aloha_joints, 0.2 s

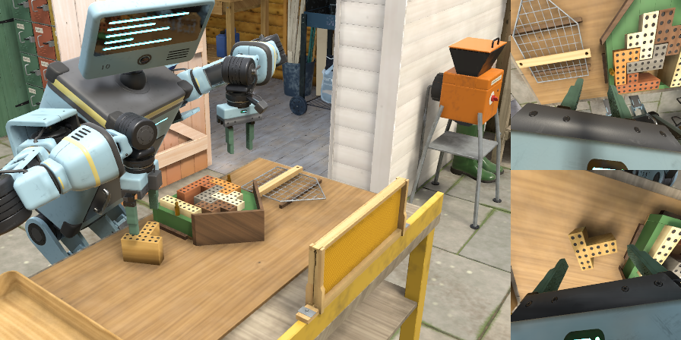R joints 129 67 -75 136 -72 103 -123, 351 -275 109, 0 0 -100, -25 97 0, 110. L joints 146 25 -90 108 114 -93 50, 421 63 164, 0 0 -100, -56 -83 1, 46. Torso joints 343. Base. Camera 1091 -1177 754, -41 81 -42, 90 45 -1
[2.544, 0.436, -1.568, 1.887, 1.998, -1.619, 0.874, 0.42, 2.246, 1.174, -1.317, 2.378, -1.264, 1.791, -2.154, 1.00, 0.343, 0.000, 0.000, 0.000]

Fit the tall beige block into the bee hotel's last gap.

[2.508, 0.550, -1.552, 1.879, 1.951, -1.678, 0.632, 0.42, 2.245, 1.178, -1.314, 2.382, -1.268, 1.785, -2.155, 0.99, 0.343, 0.000, 0.000, 0.000]
